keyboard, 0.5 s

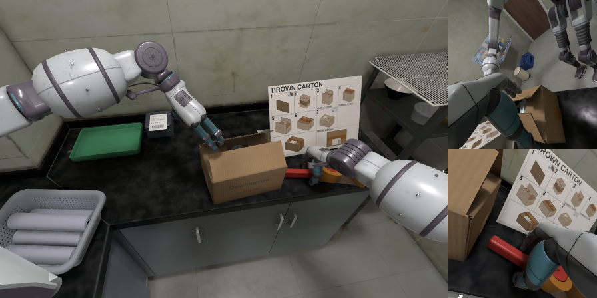R 334 669 520, 0 100 1, 2 -1 100, 55, tips 21 20 153, 30 96 154, 6 96 154. L -75 464 517, 23 95 21, -72 2 70, 119, tips 21 14 152, 30 -130 153, 5 -130 154. Base. Head 20 46. Camera 701, 0 72 70, 100 0 0

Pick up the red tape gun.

L> d59 r9 s9
